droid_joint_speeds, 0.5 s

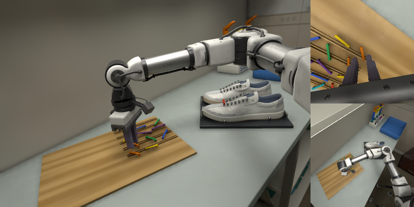R joints 50 92 -92 108 -89 87 -150, 722 36 862, 1 1 -100, -47 88 0, 19. Torso joints 607. Base. Camera 261 297 1212, 71 -58 -40, -67 -72 -14

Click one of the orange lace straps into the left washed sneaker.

[-0.02, 0.00, -0.02, -0.01, -0.01, 0.00, 0.00, 0.82, 0.000, 0.000, 0.000, 0.000]
